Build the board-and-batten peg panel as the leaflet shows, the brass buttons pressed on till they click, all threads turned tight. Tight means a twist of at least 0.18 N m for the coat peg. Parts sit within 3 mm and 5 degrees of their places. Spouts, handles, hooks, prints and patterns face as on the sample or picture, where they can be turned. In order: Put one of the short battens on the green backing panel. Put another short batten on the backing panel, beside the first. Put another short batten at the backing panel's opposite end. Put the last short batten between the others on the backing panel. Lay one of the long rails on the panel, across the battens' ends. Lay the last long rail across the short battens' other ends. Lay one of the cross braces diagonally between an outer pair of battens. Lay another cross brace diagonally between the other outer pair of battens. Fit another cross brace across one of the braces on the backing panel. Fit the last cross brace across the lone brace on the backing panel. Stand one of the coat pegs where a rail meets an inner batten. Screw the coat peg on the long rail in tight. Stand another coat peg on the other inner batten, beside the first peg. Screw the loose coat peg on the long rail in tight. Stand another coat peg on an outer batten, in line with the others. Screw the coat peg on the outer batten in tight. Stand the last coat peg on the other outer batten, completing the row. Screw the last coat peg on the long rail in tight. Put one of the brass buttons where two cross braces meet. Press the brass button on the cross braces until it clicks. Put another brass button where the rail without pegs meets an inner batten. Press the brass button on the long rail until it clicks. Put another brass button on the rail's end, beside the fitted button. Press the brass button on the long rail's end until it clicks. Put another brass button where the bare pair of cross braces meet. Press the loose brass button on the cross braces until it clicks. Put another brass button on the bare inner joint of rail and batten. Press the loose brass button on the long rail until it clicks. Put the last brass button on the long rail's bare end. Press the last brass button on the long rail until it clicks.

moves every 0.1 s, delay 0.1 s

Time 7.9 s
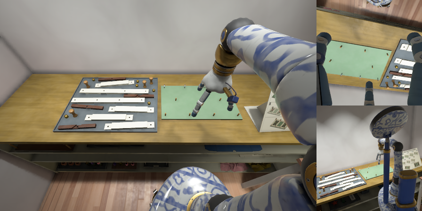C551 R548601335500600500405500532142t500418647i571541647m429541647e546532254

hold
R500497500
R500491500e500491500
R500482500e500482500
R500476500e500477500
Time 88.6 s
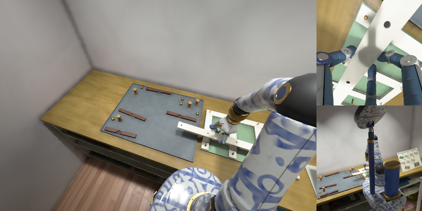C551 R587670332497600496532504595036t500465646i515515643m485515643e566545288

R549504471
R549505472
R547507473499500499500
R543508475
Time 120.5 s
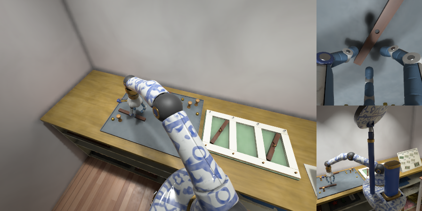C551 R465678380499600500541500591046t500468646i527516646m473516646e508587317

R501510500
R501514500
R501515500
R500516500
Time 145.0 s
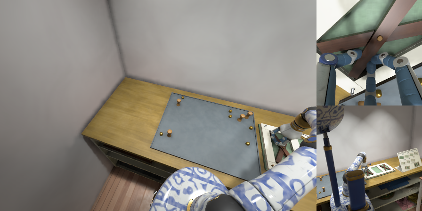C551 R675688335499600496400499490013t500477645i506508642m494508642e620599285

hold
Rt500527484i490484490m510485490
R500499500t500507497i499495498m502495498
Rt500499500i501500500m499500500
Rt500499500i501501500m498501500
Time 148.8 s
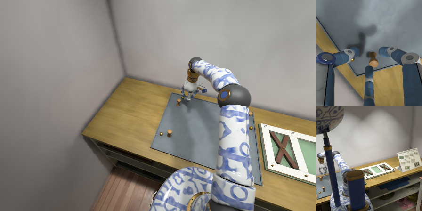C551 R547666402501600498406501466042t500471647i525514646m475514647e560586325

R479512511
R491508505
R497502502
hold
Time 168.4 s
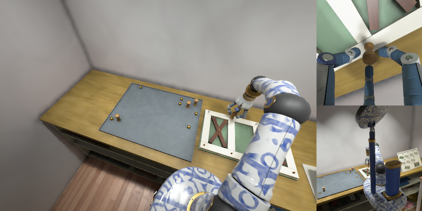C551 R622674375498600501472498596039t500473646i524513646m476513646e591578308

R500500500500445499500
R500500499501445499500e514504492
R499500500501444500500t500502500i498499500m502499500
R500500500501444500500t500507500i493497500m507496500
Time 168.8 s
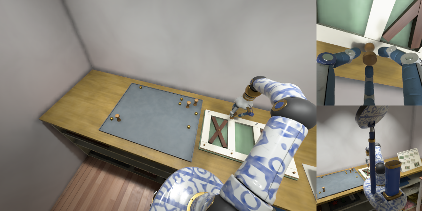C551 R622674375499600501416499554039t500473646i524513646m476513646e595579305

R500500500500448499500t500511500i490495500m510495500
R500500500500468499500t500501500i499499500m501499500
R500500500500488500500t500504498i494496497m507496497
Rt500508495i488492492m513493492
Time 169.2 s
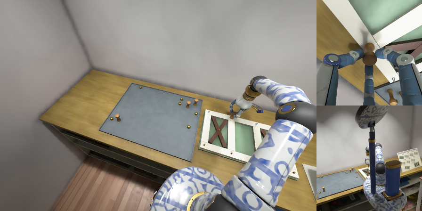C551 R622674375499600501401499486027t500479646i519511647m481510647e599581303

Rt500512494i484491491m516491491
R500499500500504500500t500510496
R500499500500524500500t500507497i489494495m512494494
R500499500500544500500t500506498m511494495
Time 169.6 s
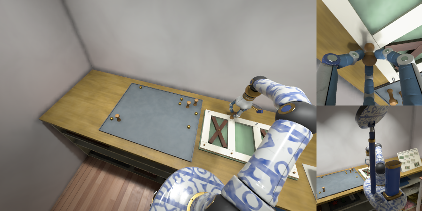C551 R622674375499600501400499491022t500481645i517510645m483509645e599581303

R500499500500554500500t500507497
R501499500499557501500t500509496i486493493m513492493
R501499500499557501500t500510495i484492492m515491492
R500499500500557501500t500511495i483492491m515490491
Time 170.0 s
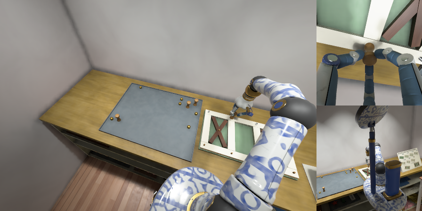C551 R622674375498600501424498565023t500481645i518509645m484510645e595579305

R500499500500557500500
R500499500499556500500
R500499500499556501500
R501499500500557501500
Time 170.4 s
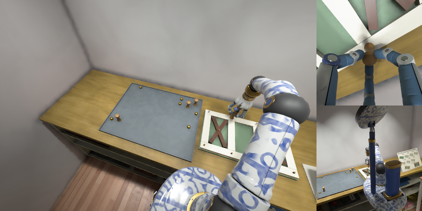C551 R622674375499600501487499599022t500481645i518509645m484509645e590578308

R501498500500556500500
R500498500500556500500
R500499500500557501500
R501498500500557501500
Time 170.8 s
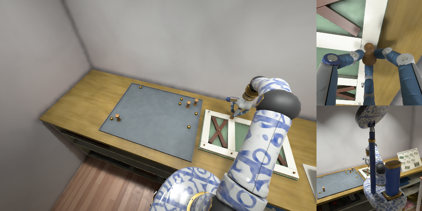C551 R622674375499600501572500569022t500481645i517509645m484509645e586577311

R501498500499556500500
R500499500499556500500i483494491m514491492
R500499500500556500500
R500498500500557500500
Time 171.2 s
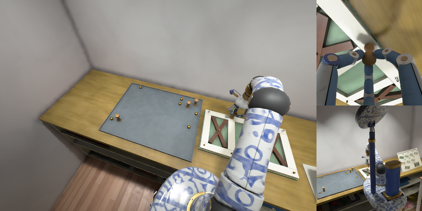C551 R622674375499600501600501504022t500481645i517509645m483508645e581577314

R501498500500556500500
R501498500500556501500
R500498500500556501500
R500498500499554500500t500509496i489494494m512494494
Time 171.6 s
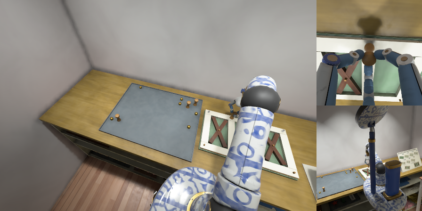C551 R622674375498600501570502428022t500481645i516510645m482508645e577578316

R500498500499546500500t500503499i496498499m504498499
R500498500500530500500t500499500i501500500m499500500
R500499500500504500500t500498500i501500500m499500500
R500500500500478500500t500498500i502501499m499500499
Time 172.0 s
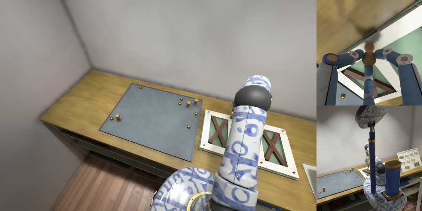C551 R622674375499600501511501401025t500480646i517510645m481510646e573580319

R500500499500459500500t500497500m499500499
R500500499501449499500t500497500i503502500m498501499
R500500500501445499500m498502500
R500500500500445499500t500498501i503501501
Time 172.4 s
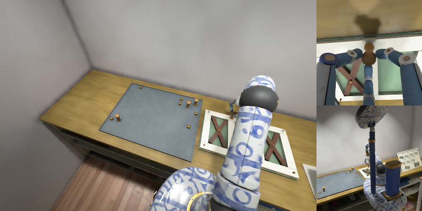C551 R622674375499600502567502426030t500476645i519512645m479510645e576578317

R500500500500444500500t500497501i503501501m498503501
R500500500500443500500i503501501
R501500499500444500500
R500500499501444499500t500499500
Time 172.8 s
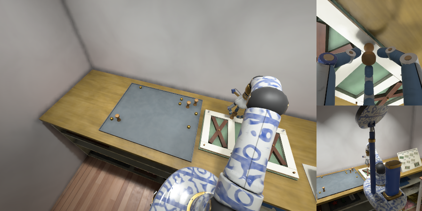C551 R622674375499600501600501499036t500474646i523513646m477513646e580578314

R500499500501444499500t500499500
R500499500500445500500m499501500
R500500500500445500500
R500500500501444500500
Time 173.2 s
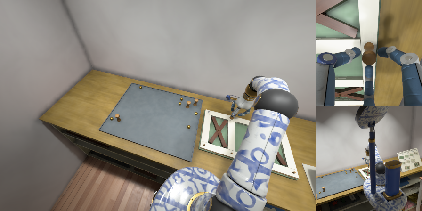C551 R622674375499600501575500566038t500473646i523513646m477513646e585577311

R500499500501444499500e514500491
R500500500500444499500
R500500500500445499500
R500500500500444500500
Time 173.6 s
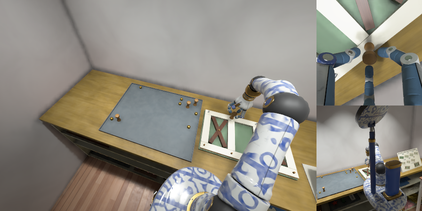C551 R622674375499600501492499600038t500473646i523513646m476514646e590577308

R500500499500444500500
R500500500501444500500
R500500500501445499500
R500500500501444499500t500502500i498499500m502499500
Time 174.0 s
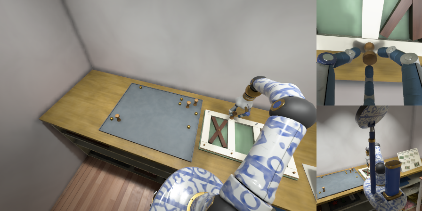C551 R622674375498600501428498570038t500473646i523513646m476514646e594579305

R500500500500444499500t500508500i494497500m507496500
R500500500500448499500t500512500i490495500m510495500
R500500499500467500500t500501500i499499500m501499500
R500500500500488500500t500504498i493496497m506496497
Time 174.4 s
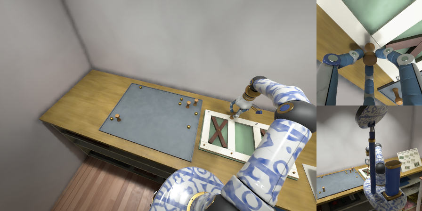C551 R622674375499600501400499490025t500481647i518511647m481510647e598581303

R500500500500498500500t500509495i487492493m513493493
Rt500512494i484490491m516491491
hold
Rm515492492
Ri484491491
Rt500511495m516492492
R500498500
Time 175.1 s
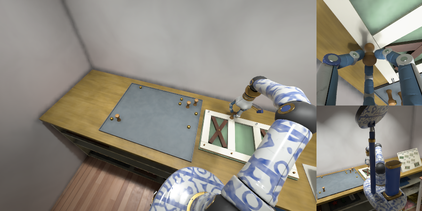C551 R622674375499600501401499486022t500482645i517510646m483509645e599581303

Rm516492491
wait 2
R501498500500523500500
R501498500500546500500
R500498500500556500500
R500498500500558501500
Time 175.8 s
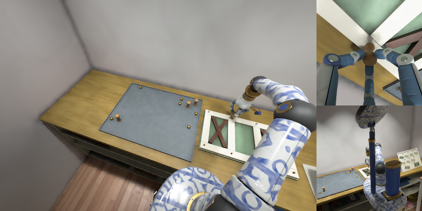C551 R622674375499600501402499518022t500482645i517510646m483510645e597580304

R500498500500557501500
R500498500500556501500i482492490m515491492
R500498500499556501500
R500498500499556500500
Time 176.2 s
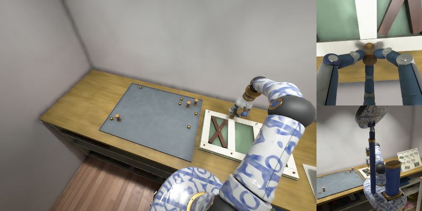C551 R622674375498600502448498585022t500482645i517509646m484510645e593578306

R501498500499557500500
R501498500500557500500
R501498500500556501500
R501498500500557501500
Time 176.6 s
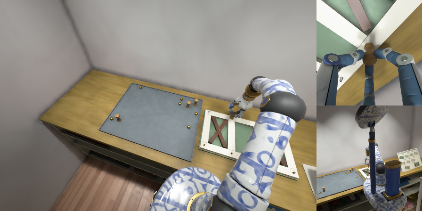C551 R622674375499600501528500596022t500481645i517509646m484509645e588577309

R501498500500556500500
R501498500500557500500
R501498500500557500500
R501498500499557501500
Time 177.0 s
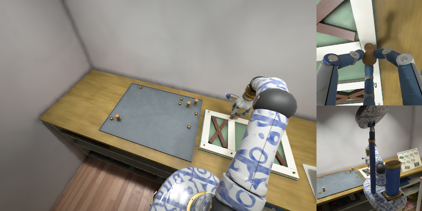C551 R622674375499600501590501544022t500481645i517509646m483509645e583577312

R501498500499557501500
R501498500500556500500
R501498500500557500500i482494491m515492492
R501498500500556500500
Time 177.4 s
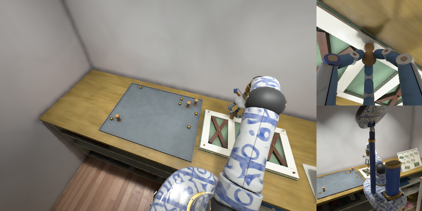C551 R622674375498600501593502462022t500481646i517509645m483509645e579578315

R501498500499556500500e492502505
R500498499499555500500t500509496i488494494m512494494
R500498499500545500500t500503499i496498498m505498498
R500498499500530500500t500499500i501500500m500501500
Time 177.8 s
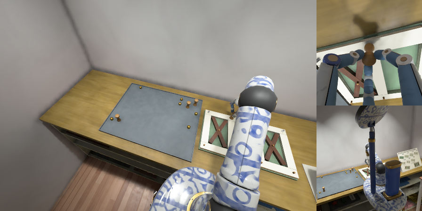C551 R622675375499600501545501410022t500481646i515510645m482508646e575579317

R500498500500504500500t500499500i501500500m499501500
R500499500500479500500t500498500i501501500m499500500
R500500500500460500500t500498500i502501500m498500500
R500500499500448500500t500496500i504502500m497502500
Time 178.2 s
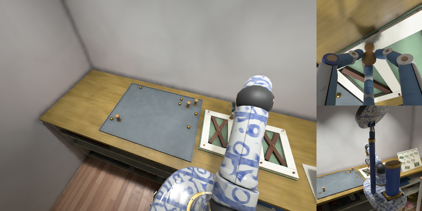C551 R622674375499600501525502403026t500479646i518510646m480510646e574579318

R501500499501444499500
R500500500501444499500t500497500
R500500500500444500500t500498500i502501500m499502500
R500499500500444500500t500498500i502501500m499502500
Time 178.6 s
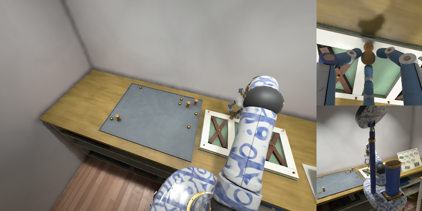C551 R622674375499600502581502441033t500476646i521512646m478511646e578578315

R500500500500444500500i502501501
R500500499501444499500t500499501
R500500499501444499500
R500499500500444500500
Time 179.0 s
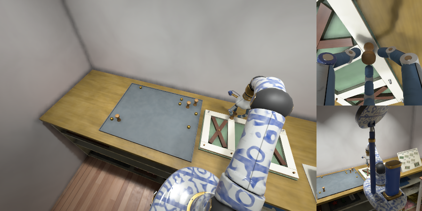C551 R622674375499600501598501520037t500473646i523513646m477513646e583577312

R500499500500444500500
R500500500501445499500
R500500500501444499500
R500500500500445499500
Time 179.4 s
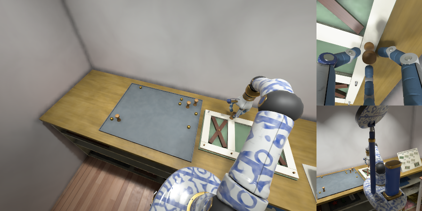C551 R622674375499600501542499591038t500473647i523514647m477513646e587577309

R500500500500444500500
R500500500500444500500
R500500500500444499500
R500500500501445499500
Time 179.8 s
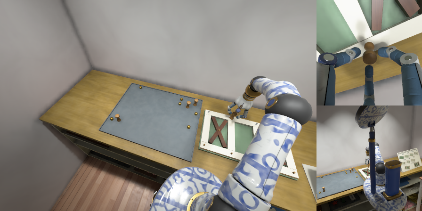C551 R622674375499600501462498592038t500473647i523514647m477513646e592578307

R500500499501444500500
R500500499500444500500t500504500i497498500m502499501
R500500500500444499500t500509500i492496500m506497501
R500500500501448499500m508496501
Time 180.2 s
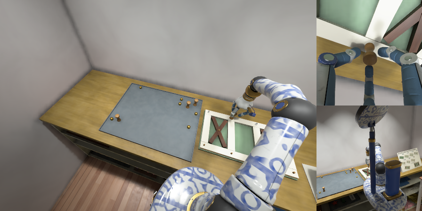C551 R622674375498600501406498535037t500474647i523513647m477513646e596580304

R500500500501467500500t500505498i493496497m506497497
Rt500510495i487492493m513493493
Rt500515493i482488489m519490489
Rt500512495i485490492m516492492
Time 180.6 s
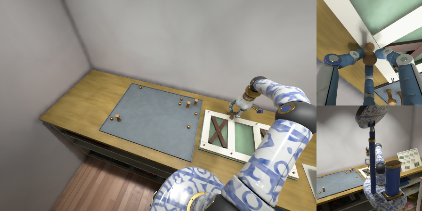C551 R622674375498600501401499485023t500481646i517511646m482510646e599581303

R500499500500504500500t500509496i488492493m512494494
R500499500500523500500
R500499500499544500500
R500499500499554501500t500509496i486491493m512492494
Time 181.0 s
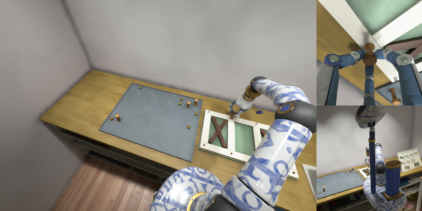C551 R622674375499600502400499499022t500482646i517510646m483511646e598580303

R500499500500556501500t500511495i484490492m514491493
R500499500500557500500t500513494i482490490m515490491
R500499500499557500500i480489489m516489491e492498505
R500499500499557501500i480490489
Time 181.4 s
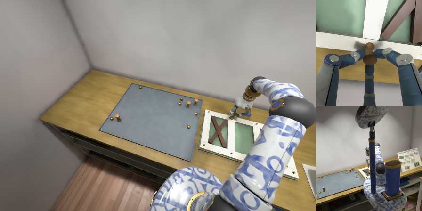C551 R622674375499600501431498572022t500482646i518509646m484510646e594578306

R500499500500556501500
R500499500500557501500
R501499501500557501500
R501498501500556500500
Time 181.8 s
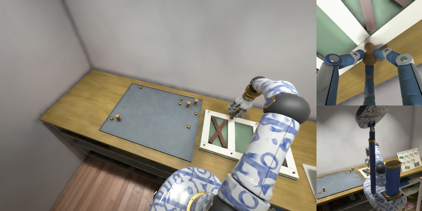C551 R622674375499600501507499600022t500482646i517509646m484510646e590577308

R501498500499556500500
R501499500500557501500
R501499500500557501500
R501498500500557500500t500514493m515491492
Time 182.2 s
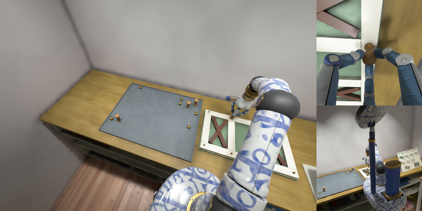C551 R622674375498600501578501562022t500481646i517509646m484509646e585577311

R501498500499556500500
R501498500500556500500
R501498500500557500500
R501498500500556500500
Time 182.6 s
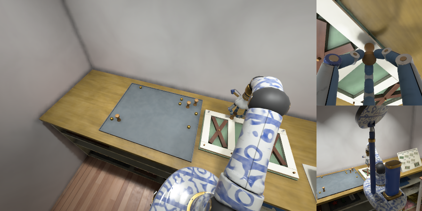C551 R622674375499600501599502483022t500481646i517509646m483509646e580578314

R501498500500556501500
R501498500500556501500
R501498500499554500500t500511495i486493493m512493494
R500498500499545500500t500504498i495497498m504498498
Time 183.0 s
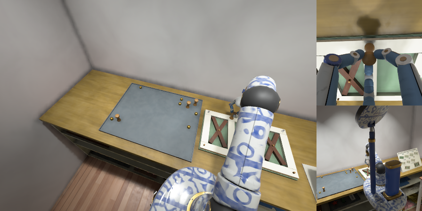C551 R622675375498600502554502416022t500481646i516509646m483509646e576579317

R500498499500530500500t500499500i501500500m500501500
R500499499500504500500t500498500i501500500m499500500
R500499499500478500500t500498500i501501500m499500500
R501500500500459499500t500498500i502501500m498500500
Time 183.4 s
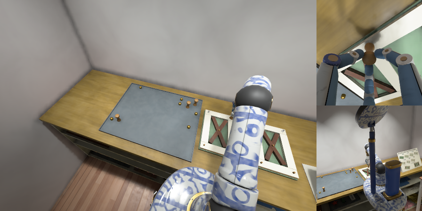C551 R622674375499600501515502401025t500480646i518510647m481510647e574580318

R500500500500448499500t500495500i505503500m496503500
R500500500500444500500t500494500i505503500m495504500
R500500499501443500500m497503500
R500500499501444500500i502501500
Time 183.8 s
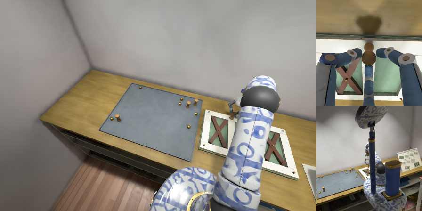C551 R622674375499600501575501434034t500475646i521512647m477512647e577579316

R500500500500444499500
R500500500500444499500
R500500500501443500500
R500499500501444500500
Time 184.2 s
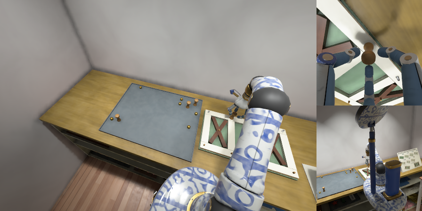C551 R622674375499600501600501501038t500472646i523513647m476513647e582577313

R500499500500444499500
R500500500500444499500
R500500500500443500500
R500500500500444500500
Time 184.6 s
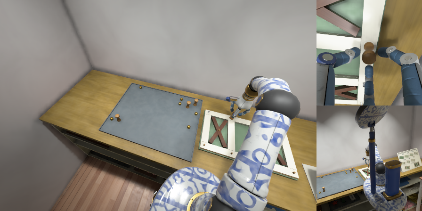C551 R622674375499600501559500581038t500472646i523513647m476513647e586577310

R500500500501444500500
R500500499501443499500
R500500499500443499500
R500500500500443499500
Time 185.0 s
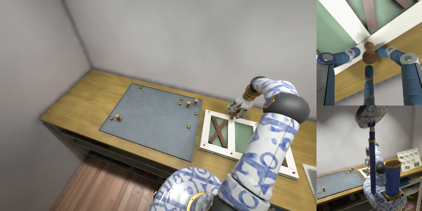C551 R622674375499600501491498600038t500472646i523513647m476513647e591578307

R500500500500444500500
R500500499500444500500
R500500500501444500500t500502500i498499500m503499500
R500500500501444499500t500508500i493496500m508496500
